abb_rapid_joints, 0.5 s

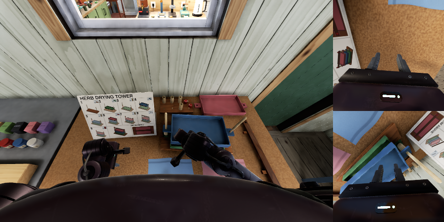R joints -6 36 -44 144 -5 -93 97, 330 -81 194, 47 6 -88, 52 79 33, 30. L joints -41 -2 3 140 9 -96 78, 257 250 105, 6 0 -100, -100 0 -6, 48. Torso joints 816. Base. Head 0 54. Camera 124 -1 717, 58 0 -81, 0 -100 0
T_ROB_R: MoveAbsJ [-5.6,35.8,-44.3,143.8,-4.7,-93.4,97.2], vmax, fine, tool0;
T_ROB_R: g_MoveTo 30.4;
T_ROB_L: MoveAbsJ [-41.3,-2.3,3.4,140.2,8.6,-95.6,77.6], vmax, fine, tool0;
T_ROB_L: g_MoveTo 48.3;
Set_torso [815.8];
Set_base [0.0,0.0,0.0];
Set_head [-0.1,54.5];

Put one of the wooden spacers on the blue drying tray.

T_ROB_R: MoveAbsJ [-8.4,32.7,-36.3,140.7,-5.1,-88.3,81.0], vmax, fine, tool0;
T_ROB_R: g_MoveTo 42.4;
